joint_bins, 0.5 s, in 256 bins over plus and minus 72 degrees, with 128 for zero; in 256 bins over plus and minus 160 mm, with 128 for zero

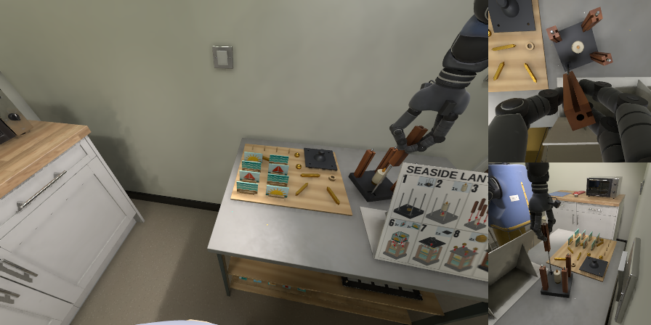R joints 145 34 -144 111 -61 34 -119, 716 -297 266, 0 -2 -100, 5 -100 2, 2, tips 0 -14 175, 15 21 178, -15 0 174. Torso joints 589. Base. Camera 135 21 611, 70 24 -68, 32 -95 0

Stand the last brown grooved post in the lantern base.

124 130 134 131 122 120 130 0 128 128 128 128 128 128 128 128 128 129 128 128 128
